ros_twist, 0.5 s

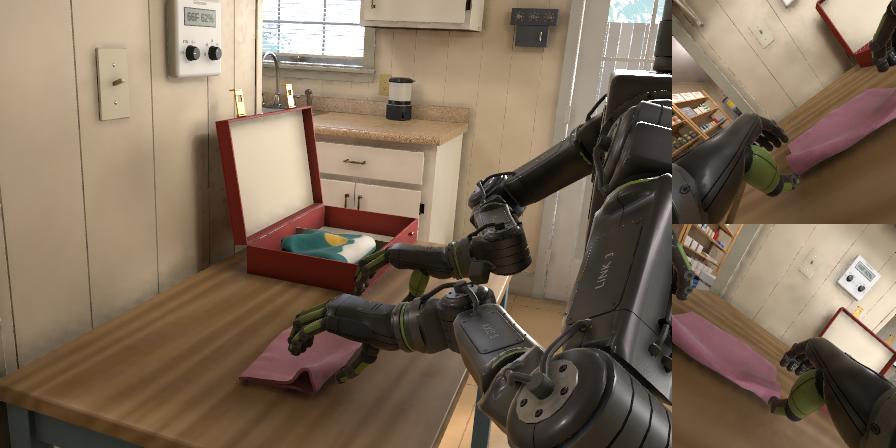R 398 -11 59, 53 8 -84, 84 5 54, 49, tips 15 15 124, 21 79 125, 4 79 125, -13 79 122, -28 82 110. L 397 204 56, 53 -7 -85, -85 6 -53, 49, tips 14 -15 124, 21 -79 126, 4 -79 126, -13 -80 122, -27 -82 110. Base. Camera 106 920 461, 35 -89 -27, -92 -38 4

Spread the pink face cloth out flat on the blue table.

right_twist: {linear: {x: -0.001, y: -0.004, z: 0.065}, angular: {x: 0.00, y: 0.30, z: 0.00}}
right_gripper: {position: 0.056}
right_thumb: {thumb_x: 0.000, thumb_y: -0.006, thumb_z: 0.000}
right_index: {index_x: 0.000, index_y: 0.003, index_z: 0.000}
right_middle: {middle_x: 0.000, middle_y: 0.006, middle_z: 0.000}
right_ring: {ring_x: 0.000, ring_y: 0.006, ring_z: 0.000}
right_little: {little_x: 0.000, little_y: 0.006, little_z: 0.000}
left_twist: {linear: {x: -0.004, y: 0.005, z: 0.061}, angular: {x: 0.01, y: 0.30, z: 0.00}}
left_gripper: {position: 0.056}
left_thumb: {thumb_x: 0.002, thumb_y: 0.007, thumb_z: 0.000}
left_index: {index_x: 0.000, index_y: -0.006, index_z: 0.000}
left_middle: {middle_x: 0.000, middle_y: -0.006, middle_z: 0.000}
left_ring: {ring_x: 0.000, ring_y: -0.006, ring_z: 0.000}
left_little: {little_x: 0.000, little_y: -0.007, little_z: 0.000}
cmd_vel: {linear: {x: 0.000, y: 0.000}, angular: {z: 0.000}}
